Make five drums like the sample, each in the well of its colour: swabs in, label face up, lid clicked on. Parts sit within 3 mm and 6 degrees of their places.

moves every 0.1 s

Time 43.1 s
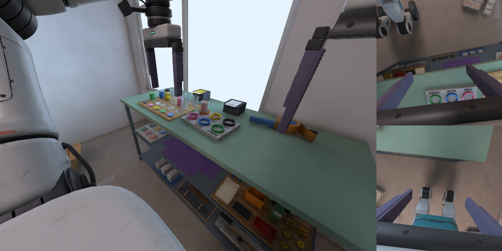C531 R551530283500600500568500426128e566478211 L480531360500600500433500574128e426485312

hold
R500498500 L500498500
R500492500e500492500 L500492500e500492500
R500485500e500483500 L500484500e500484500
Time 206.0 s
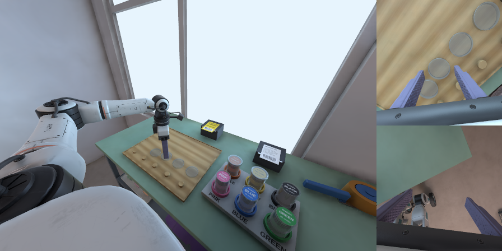C531 R614561199500600500530499405128e596526134 L471616374500600500520500402072e409543332

hold
hold
L501508500
L501516500501499500500
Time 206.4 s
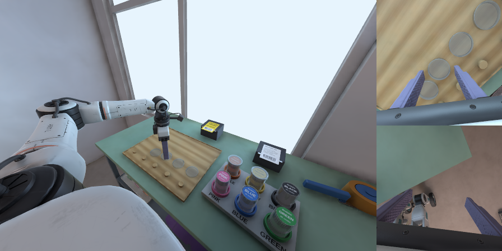C531 R614561199500600500530499405128e596526134 L471618374500600500520500402072e409543332

L501519500
L501516500
L500509500
hold
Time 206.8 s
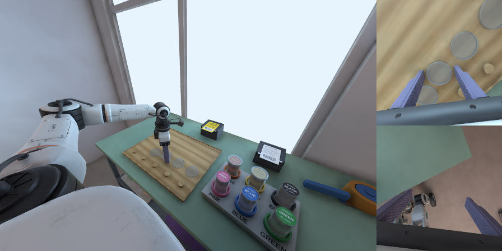C531 R614561199500600499530499405128e596526134 L471623374500600501520501402072e409543333

hold
hold
L500500500500500500484
hold
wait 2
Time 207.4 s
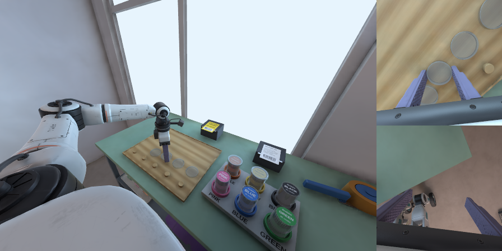C531 R614561199500600499530499405128e596526134 L471623374500600501520501402059e409543332

hold
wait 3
L501486500
L502471499499500500500
L506459495
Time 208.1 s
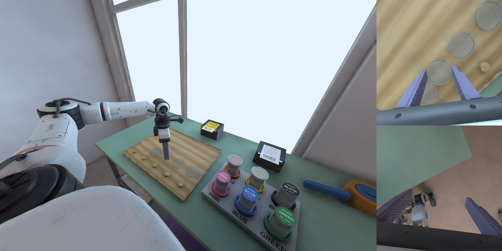C531 R614561199500600499530499405128e596526134 L471617374500600500520500402060e409543332

L511454491
L520456483
L529464477e515490509
L536474472e519488511
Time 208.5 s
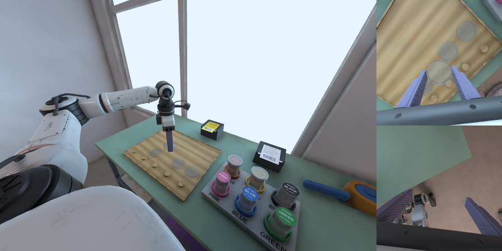C531 R614561199500600499530499405128e596526134 L480599367500600500520500402060e412540334

L539484468e524488513
L541492466e526489513
L542497466
L542500466
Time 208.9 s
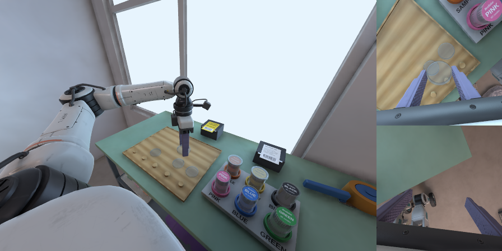C531 R614561199500600499530499405128e596526134 L497594353499600500520500402060e424535340

L542500465
L542500465
L543500465
L543500466e543489506
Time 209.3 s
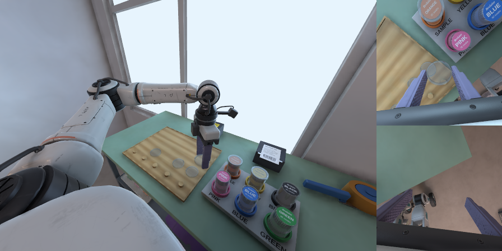C531 R614561199500600499530499405128e596526134 L516594337499600500520500402060e441531345

L542500466e545489503
L542499466e546491500
L542500466e549492496
L542500466e549493493
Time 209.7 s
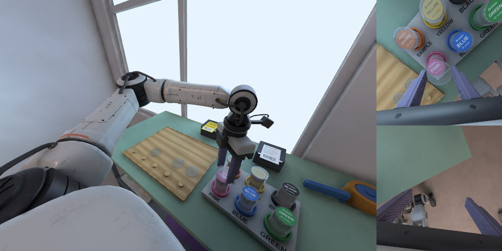C531 R614561199500600499530499405128e596526134 L534594322499600500520500402060e463526345

L542500466e547494490
L542500466
L542500466
L542499466
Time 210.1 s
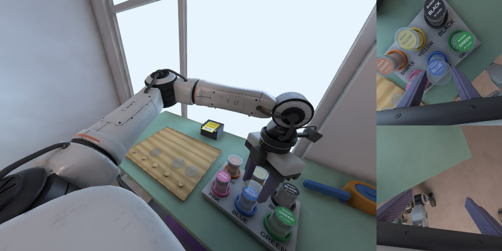C531 R614561199500600499530499405128e596526134 L552594307499600500520500402060e485524338

L541499467
L534500472
L525500479
L514500489
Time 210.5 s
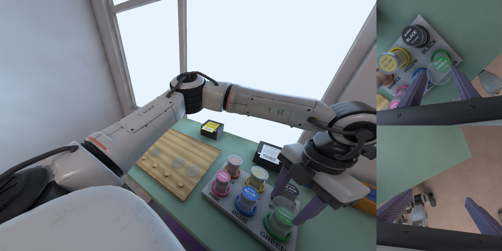C531 R614561199500600499530499405128e596526134 L567594294499600500520500402060e501525329

hold
hold
hold
L500507501
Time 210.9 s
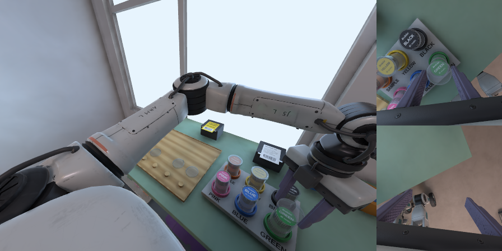C531 R614561199500600499530499405128e596526134 L568594294500600500520500402060e502525328

L501514501
L501515501
L500512501
L499510500
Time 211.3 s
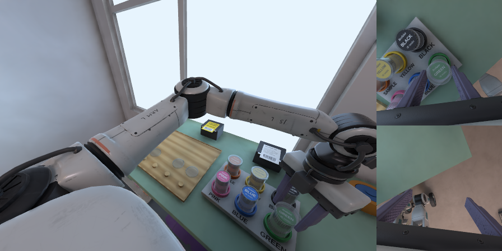C531 R614561199500600500530499405128e596526134 L569599294500600500520500402060e502527329

L500509500501500500510
L500506500501500500509
hold
L500502500
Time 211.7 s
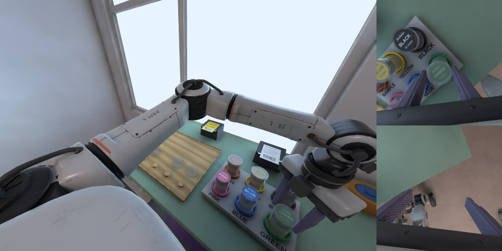C531 R614561199500600500530499405128e596526134 L569602294500600501520501402060e502528329

hold
hold
hold
hold
L499492500
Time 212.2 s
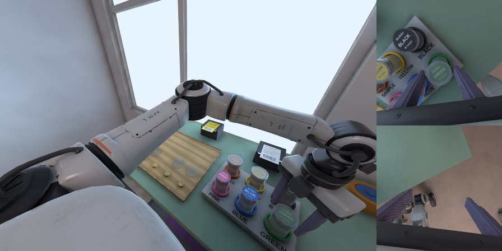C531 R614561199500600499530499405128e596526134 L569602294500600500520500402069e502529329

L499486500499500500473
L500489500
L500496500
hold
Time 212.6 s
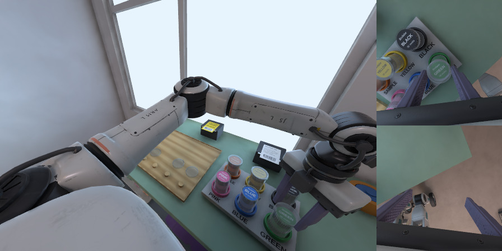C531 R614561199500600499530499405128e596526134 L568598294500600500520500402059e502527329

hold
L500504500
L500508500
L500510500
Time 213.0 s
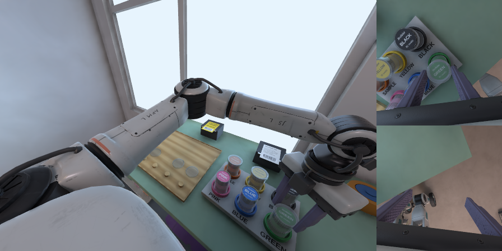C531 R614561199500600499530499405128e596526134 L568600294500600500520500402059e502528329

L500510500
L500512500
L500514500
L500514500
hold
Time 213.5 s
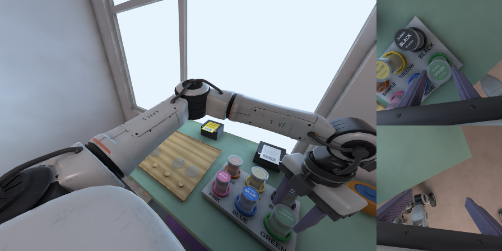C531 R614561199500600500530500405128e596526134 L569601294501600500520500402059e503528329

hold
L499507500
L499501500499500500511
L499500500
hold
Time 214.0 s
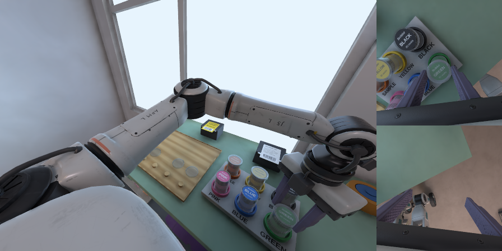C531 R614561199500600499530499405128e596526134 L568600294501600500520499402059e501528329

hold
hold
hold
L500499500
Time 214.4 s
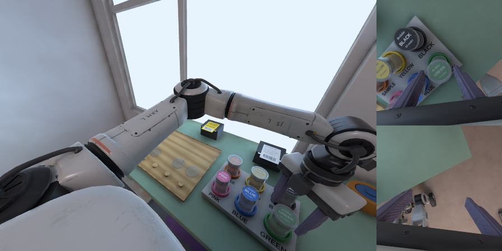C531 R614561199500600499530499405128e596526134 L568600294501600499520499402070e501528329

hold
L500498500
L500497500
L500496500
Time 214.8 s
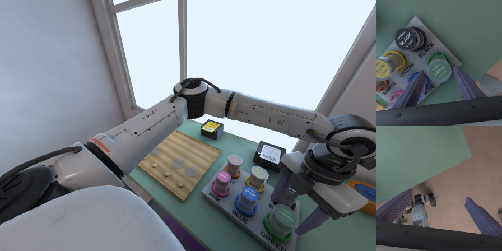C531 R614561199500600499530499405128e596526134 L568599294501600499520499402070e501528329

L500497500
hold
hold
L493494506501500501503
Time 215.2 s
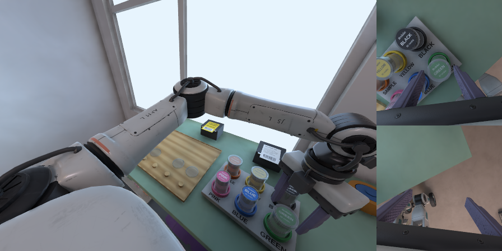C531 R614561199500600499530499405128e596526134 L568599294500600500520499402070e501527329

L483488513
L471489522e470492518
L461495529e459495523
L457498533e453498523
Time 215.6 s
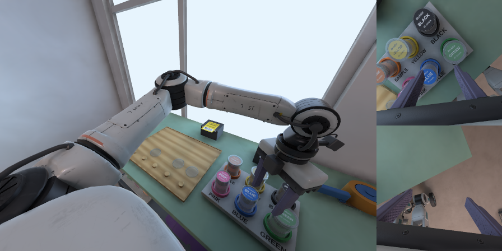C531 R614561199500600500530500405128e596526134 L554595305500600500520500402073e489525336

L457500534e452501520
L457500533
L456500533
L456500533
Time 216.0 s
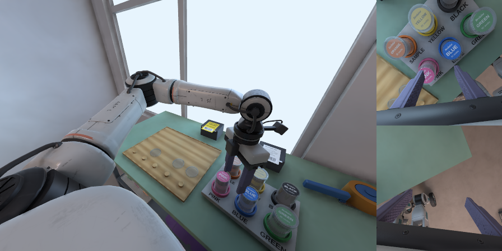C531 R614561199500600500530500405128e596526134 L535595319501600500520500402073e467526344

L457500533
L457500533
L457500533
L457500533
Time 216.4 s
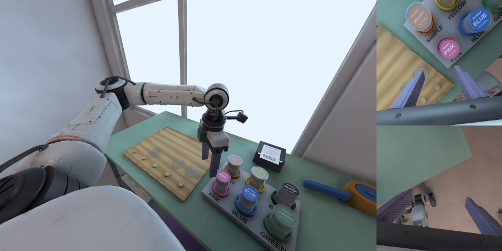C531 R614561199500600500530500405128e596526134 L516595334500600500520500402073e444530345

L457500533e454506491
L457500534
L457499533
L457499533
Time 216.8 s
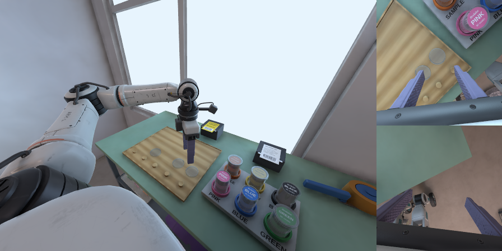C531 R614561199500600500530500405128e596526134 L497594349500600500520500402073e425534341

L457500533
L457501533
L457500533
L457501534
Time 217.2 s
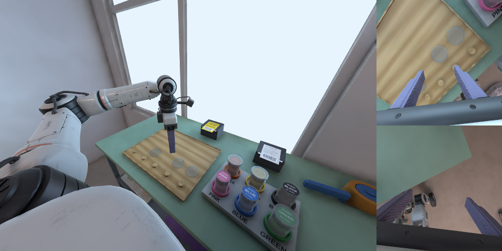C531 R614561199500600500530500405128e596526134 L478594363500600500520500402073e412539334

L457504533
L458509532
L460516530
L466528526
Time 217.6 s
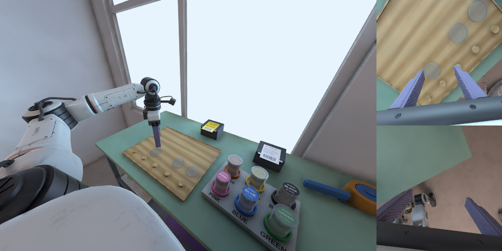C531 R614561199500600500530500405128e596526134 L461600377500600500520500402073e405542329

L473537521
L485536513
L494530505
L499517501
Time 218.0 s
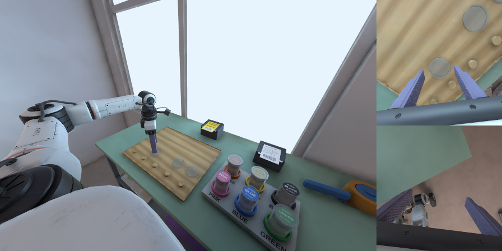C531 R614561199500600500530500405128e596526134 L455614381500600500520500402073e403543328

L500506500
hold
hold
L500508499500501500500
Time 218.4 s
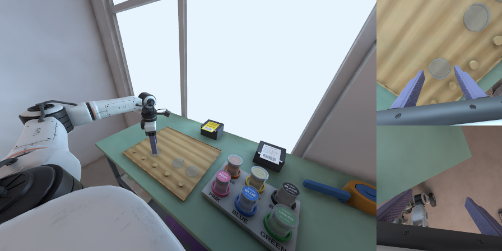C531 R614561199500600500530499405128e596526134 L455615382500600500520500402073e403544327

L500517499
L500519499
L500516500500500499500
L500510500
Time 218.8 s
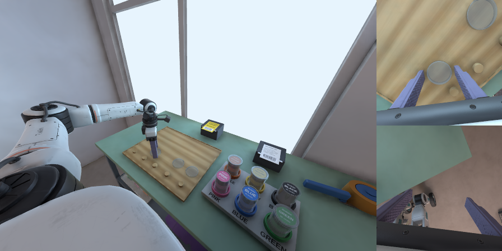C531 R614561199500600499530499405128e596526134 L455623381500600500519500402073e403544328

hold
hold
hold
L500500500500500500484
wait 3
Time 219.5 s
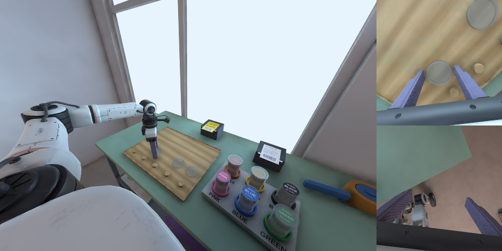C531 R614561199500600499530499405128e596526134 L455623381501600500519500402067e403544328

hold
hold
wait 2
L500485500
L502469499500500501500
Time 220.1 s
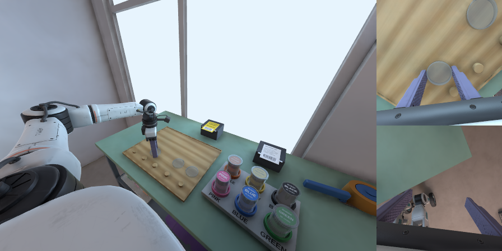C531 R614561199500600499530499405128e596526134 L455621381501600500519500402060e403544327

L507457495
L514453490
L524456483
L532464476
